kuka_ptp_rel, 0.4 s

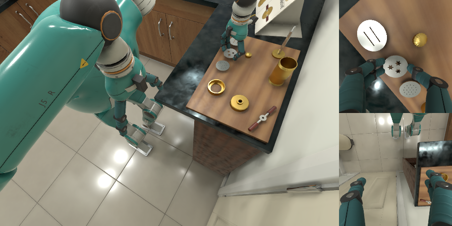R joints 146 71 -72 122 128 -98 -3, 351 -123 1039, 0 0 -100, 0 100 0, 126, tips 0 -75 146, 12 74 147, -12 74 147. L joints 139 97 -111 120 -77 77 11, 444 329 849, -1 1 -100, 82 -57 -1, 46, tips 0 33 145, 12 -30 146, -12 -30 146. Torso joints 345. Base. Camera 552 -244 1407, -31 33 -89, 86 50 -11

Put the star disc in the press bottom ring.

R: PTP_REL {A1 -0.02, A2 0.07, A3 0.01, A4 0.05, A5 0.00, A6 0.01, A7 -0.02}
L: PTP_REL {A1 1.56, A2 -0.27, A3 1.52, A4 -0.21, A5 1.78, A6 2.46, A7 4.02}
L: GRIP(31.5)
